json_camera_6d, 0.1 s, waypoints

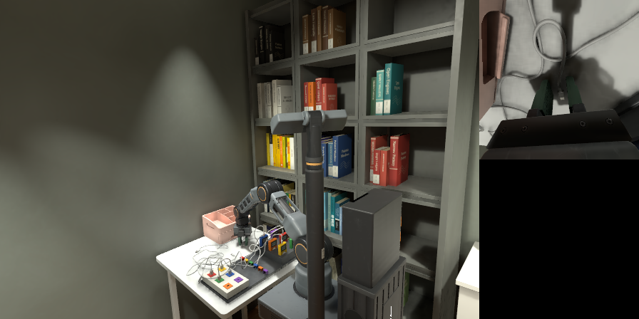R 22 475 1560, 6 98 18, 98 -3 -20, 26. Base. Camera 762, -6 -98 -18
{"arm": {"position": [0.022, 0.475, 1.560], "rotation": [0.193, -0.189, 0.963, 0.979, -0.026, -0.201], "gripper": 0.026}, "base": [0.000, 0.000, 0.000]}

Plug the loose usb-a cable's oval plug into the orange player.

{"arm": {"position": [0.022, 0.475, 1.560], "rotation": [0.199, -0.185, 0.962, 0.978, -0.023, -0.207], "gripper": 0.000}, "base": [0.000, 0.000, -0.001]}
